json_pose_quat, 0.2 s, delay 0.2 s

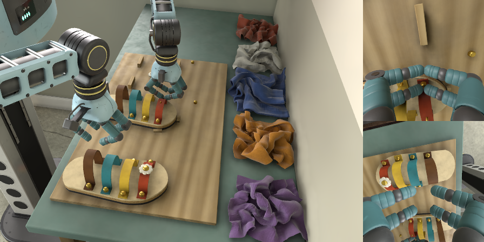R 344 -239 140, 0 -1 -100, -98 18 0, 20, tips 19 -18 109, 19 18 109, -19 18 109, -19 -18 109. L 439 57 34, 0 0 -100, 99 -15 0, 0, tips 18 8 108, 19 -6 108, -19 -8 109, -19 9 109. Base. Camera 570 -697 663, -7 72 -69, 99 14 4
{"right": {"position": [0.344, -0.239, 0.140], "rotation": [0.003, 0.642, -0.767, 0.004], "gripper": 0.020, "thumb": [0.019, -0.018, 0.109], "index": [0.019, 0.018, 0.109], "middle": [-0.019, 0.018, 0.109], "ring": [-0.019, -0.018, 0.109]}, "left": {"position": [0.439, 0.057, 0.034], "rotation": [0.000, -0.760, -0.650, 0.002], "gripper": 0.000, "thumb": [0.018, 0.008, 0.108], "index": [0.019, -0.006, 0.108], "middle": [-0.019, -0.008, 0.109], "ring": [-0.019, 0.009, 0.109]}, "base": [0.000, 0.000, 0.000]}

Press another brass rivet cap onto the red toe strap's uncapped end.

{"right": {"middle": [-0.019, 0.017, 0.109], "ring": [-0.019, -0.017, 0.109]}, "left": {"position": [0.439, 0.057, 0.035], "rotation": [0.001, -0.760, -0.650, 0.001], "gripper": 0.001, "thumb": [0.018, 0.010, 0.109], "index": [0.019, -0.009, 0.108], "middle": [-0.019, -0.009, 0.108], "ring": [-0.019, 0.009, 0.108]}}
